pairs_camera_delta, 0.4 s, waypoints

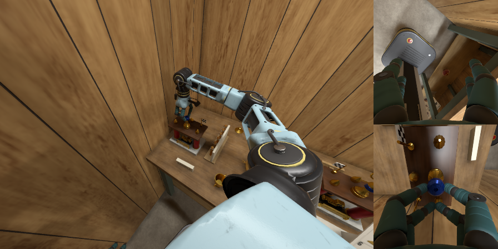R -15 -48 696, 0 71 71, -55 59 -59, 23, tips 19 -20 130, 19 20 131, -19 6 126, -19 -7 127. L -253 511 431, 21 42 89, 4 -91 42, 112, tips 19 66 131, 19 -66 131, -19 -66 131, -19 66 131. Base. Head -42 45. Camera 1453, 0 -71 -71

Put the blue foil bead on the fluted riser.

R: position x=+0 y=+8 z=+8 rotation rx=-0.3 ry=-0.2 rz=+0.0 grip=-15 thumb thumb_x=+0 thumb_y=+10 thumb_z=-3 index index_x=+0 index_y=-17 index_z=-6 middle middle_x=+0 middle_y=-2 middle_z=-1 ring ring_x=+0 ring_y=+3 ring_z=-1 | L: position x=+0 y=+0 z=-1 | base forward=+0 left=+0 turn_left=+0.0
